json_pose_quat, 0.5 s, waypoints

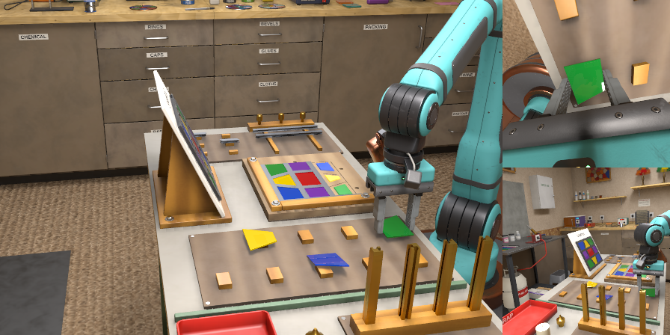R 508 212 9, 0 0 -100, 96 -27 0, 52. Camera 1216 969 571, -43 -80 -41, -89 46 1
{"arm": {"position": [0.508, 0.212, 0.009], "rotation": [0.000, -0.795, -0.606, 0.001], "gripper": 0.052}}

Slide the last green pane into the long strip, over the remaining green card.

{"arm": {"position": [0.508, 0.202, 0.031], "rotation": [0.000, -0.796, -0.606, 0.000], "gripper": 0.047}}
